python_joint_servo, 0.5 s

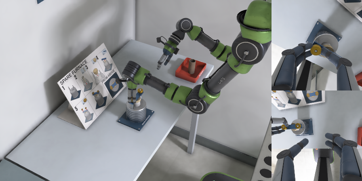R joints -10 6 114 42 -90 109, 540 -55 283, 31 11 -95, -4 -99 -13, 45, tips 0 -31 145, 12 31 146, -12 30 146. L joints -3 19 81 34 -83 117, 611 141 170, -1 3 -100, 40 -92 -3, 20, tips 0 18 144, 12 -19 146, -12 -18 146. Torso joints 819. Base. Camera -63 1462 1484, 34 -68 -65, -89 -45 1
right.servo_j([-0.180, 0.110, 1.998, 0.727, -1.569, 1.899])
right.gripper.move(0.045)
right.move_thumb(0.000, -0.031, 0.145)
right.move_index(0.012, 0.031, 0.146)
right.move_middle(-0.012, 0.030, 0.146)
left.servo_j([-0.044, 0.340, 1.419, 0.592, -1.451, 2.041])
left.gripper.move(0.020)
left.move_thumb(0.000, 0.018, 0.144)
left.move_index(0.012, -0.019, 0.146)
left.move_middle(-0.012, -0.018, 0.146)
torso.move(0.819)
base.move(0.000, 0.000, 0.000)

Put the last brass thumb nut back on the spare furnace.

right.servo_j([-0.180, 0.110, 2.000, 0.727, -1.570, 1.900])
right.gripper.move(0.044)
right.move_thumb(0.000, -0.032, 0.145)
left.servo_j([-0.042, 0.336, 1.422, 0.597, -1.449, 2.039])
left.gripper.move(0.028)
left.move_thumb(0.000, 0.023, 0.145)
left.move_index(0.012, -0.023, 0.146)
left.move_middle(-0.012, -0.022, 0.146)
